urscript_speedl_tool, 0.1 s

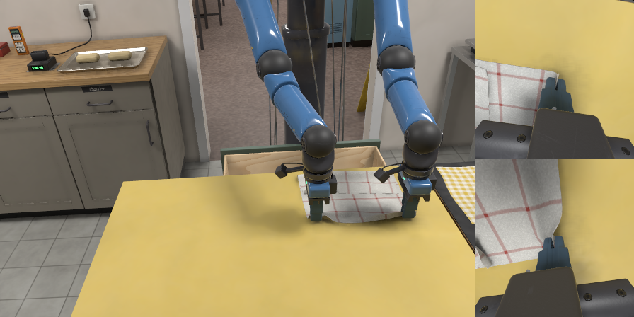R 149 728 846, 0 100 3, -3 3 -100, 3. L 380 728 837, 0 100 3, -4 3 -100, 2. Base. Camera 1547, -4 54 84, 100 7 0

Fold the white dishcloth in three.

speedl(in_tool([0.000, -0.044, -0.066, -0.15, 0.01, 0.00]), a=5) # right
rq_move(249) # right
speedl(in_tool([-0.001, -0.046, -0.058, -0.15, 0.00, 0.00]), a=5) # left
rq_move(250) # left
set_base([0.000, 0.000, 0.00])
